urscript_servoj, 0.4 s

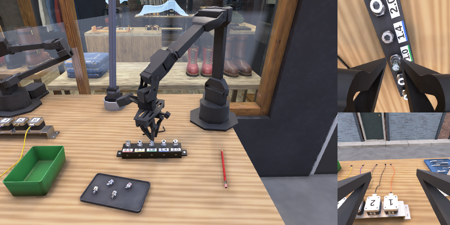R joints -72 -69 164 75 77 86, 268 -488 210, 96 10 -28, 12 -99 4, 66. L joints 42 5 115 -1 60 -61, 319 244 69, 1 2 -100, 97 -23 0, 21. Camera 889 355 476, -87 -9 -48, -10 99 1
servoj([-1.2498, -1.2028, 2.8582, 1.3048, 1.3409, 1.5076]) # right
rq_move(0) # right
servoj([0.7280, 0.0840, 2.0089, -0.0206, 1.0537, -1.0679]) # left
rq_move(175) # left

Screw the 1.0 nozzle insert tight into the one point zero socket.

servoj([0.7262, 0.0840, 2.0082, -0.0109, 1.0608, -0.2303]) # left
